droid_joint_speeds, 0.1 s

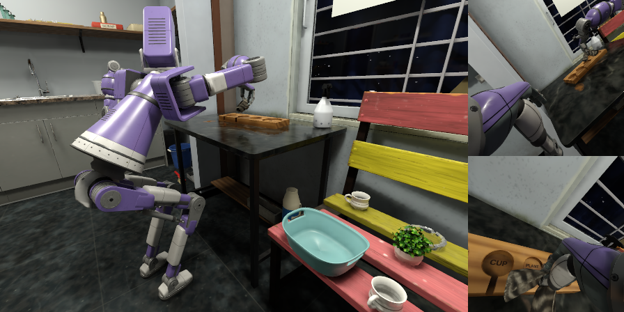R joints 146 32 -92 100 -113 99 -84, 608 -119 423, 0 0 -100, 85 -52 1, 0, tips 15 38 125, 22 51 126, 4 50 125, -12 47 122. L joints 25 60 85 112 107 -108 -17, 318 465 503, 31 -15 -94, -85 40 -34, 88, tips 15 5 125, 21 -98 126, 4 -98 125, -12 -99 122. Torso joints 199. Base. Camera -414 -884 551, 71 62 -33, 64 -76 -3

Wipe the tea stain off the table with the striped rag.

[-0.08, -0.21, 0.09, 0.05, 0.02, -0.29, -0.35, 1.00, 0.000, 0.000, 0.000, 0.000, 0.000, 0.000, 0.000, 0.000, 0.000, 0.000, 0.000, 0.000, 0.00, 0.00, 0.00, 0.00, 0.00, 0.00, 0.00, 0.07, 0.000, 0.000, 0.000, 0.000, 0.000, 0.000, 0.000, 0.000, 0.000, 0.000, 0.000, 0.000, 0.000, 0.000, 0.000, 0.00]
